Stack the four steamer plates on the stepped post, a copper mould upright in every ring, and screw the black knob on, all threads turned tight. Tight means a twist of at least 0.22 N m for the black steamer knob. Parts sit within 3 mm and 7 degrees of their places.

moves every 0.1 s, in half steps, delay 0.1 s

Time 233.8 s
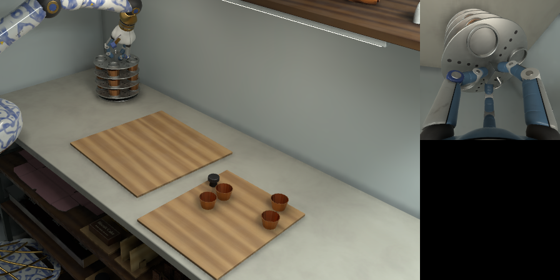C530 R414682732471590532439457566030t500486644i525511646m474512646e371614660

R534442460498502499500t500482501i509507500m491506500
R542466439495510496500i503502500m497503500
R549502419490520493500i499500500m501500500e496468472
R552522409489524492500m503499500
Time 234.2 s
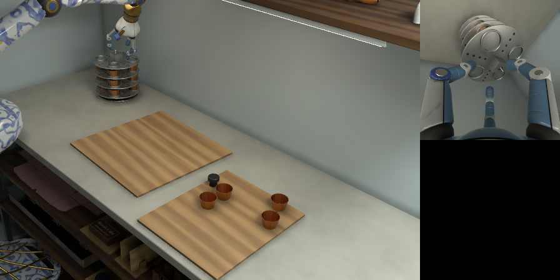C530 R421673723473591532440458568064t500463646i535520646m463521646e372611655

R552524409487526491500
R555524409487526491500
R555524409487524491500
R555524409487524491500
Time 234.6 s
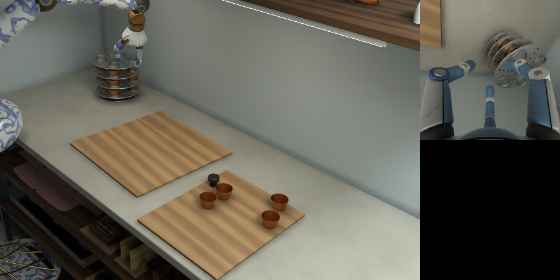C530 R432678704484595529452467581062t500462646i534520647m466520646e371605649

R553524410487524491500
R553524410488526489500
R553524410488526489500
R550522415489524492500
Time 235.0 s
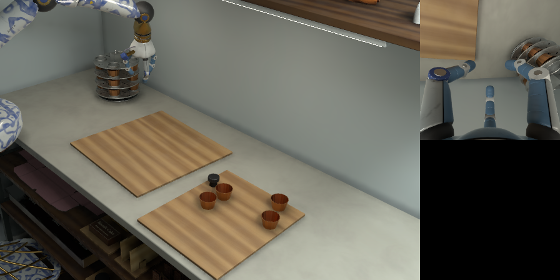C530 R442683687494597523464476590062t500462646i534520647m466520646e373604644

R548520421489522492500
R536516440490516493500
R524512461494510495500
R511506481497506498500
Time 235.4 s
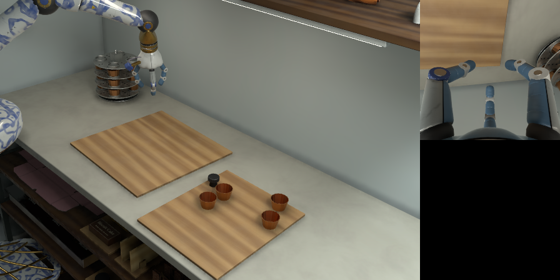C530 R453687670503599516478485596062t500462646i534520647m466520646e375605640

R505502494
hold
hold
hold
B500497500
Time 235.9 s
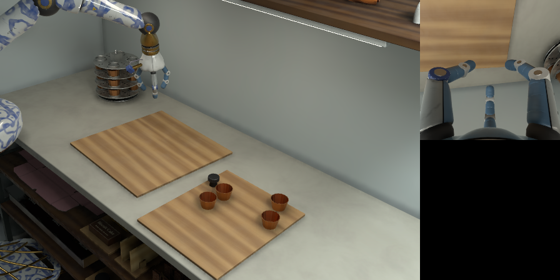C530 R455689666505599514482487597062t500462646i534520647m466520646e376606640

B500491500
B500484500
B500478500
B499472500
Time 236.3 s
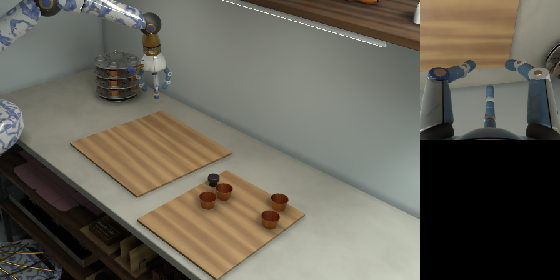C530 R458689664505599514481487597062t500462646i534520647m466520646e378606638

B499466500
B500461499
B500455499
B499451500
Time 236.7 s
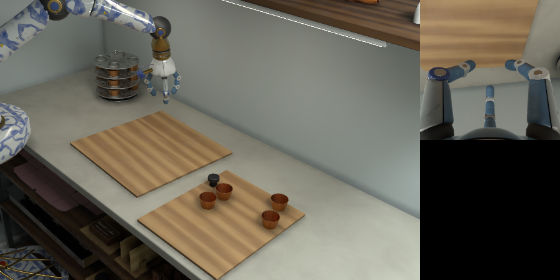C530 R465688656505599514481487597062t500462646i534520647m466520646e388606628

B499447500
B499444499
B499443499
B499441500
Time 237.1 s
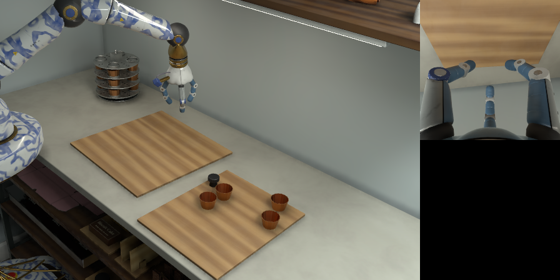C530 R482689638505599514482487597062t500462646i534520647m466520646e403606612

B500440500
B500441500
R499500502 B499441500
B499444499
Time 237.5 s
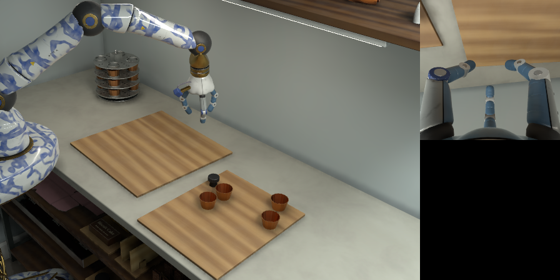C530 R500689621505599514482487597062t500462646i534520647m466520646e420606595

B499446499
B499449500
B499453500
B500458499
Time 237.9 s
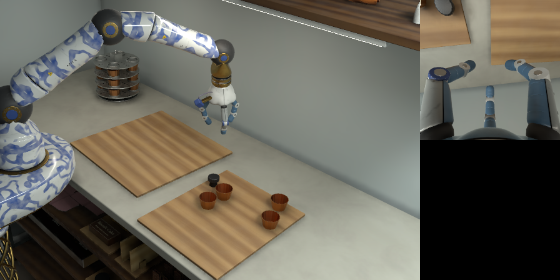C530 R516689604505599514482487597062t500462646i534520647m466520646e436606578

B500463499
B500468500
B500474500
B500482500
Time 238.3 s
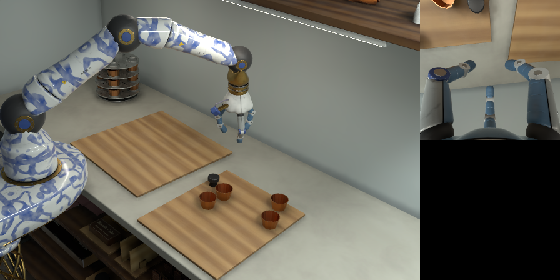C530 R526689594505599514482487598062t500462646i534520647m466520646e447606567

B500488500
hold
hold
hold
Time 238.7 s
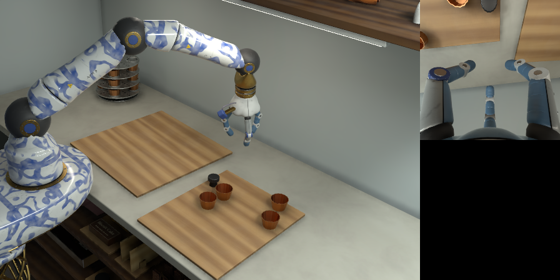C530 R531689589505599514482487598062t500462646i534520647m466520646e451606563

hold
hold
hold
hold
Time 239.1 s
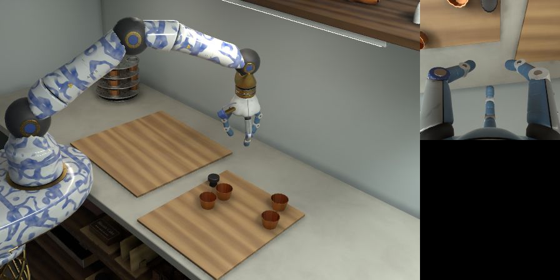C530 R531689589505599514482487598062t500462646i534520647m466520646e451606563

R509500484
R520502465498502499500
R533516440498506496500
R543534423498508496500
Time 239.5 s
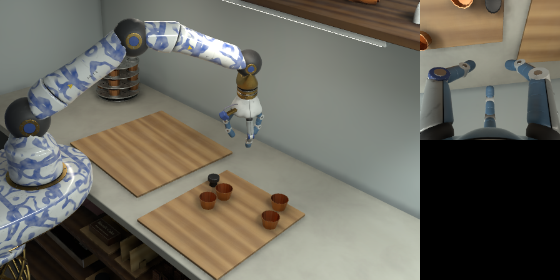C530 R532689587505599514482487598062t500462646i534520647m466520646e452607561

R550544413498508496500
R553546410499508494500
R553544410497508493500
R552544411497508493500
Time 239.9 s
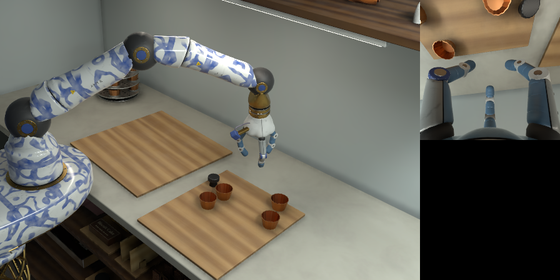C530 R542697568508599512488489599062t500462646i534520647m466520646e459614554

R550542413499506494500
R546540420499506494500
R533536440498506496500
R519530467
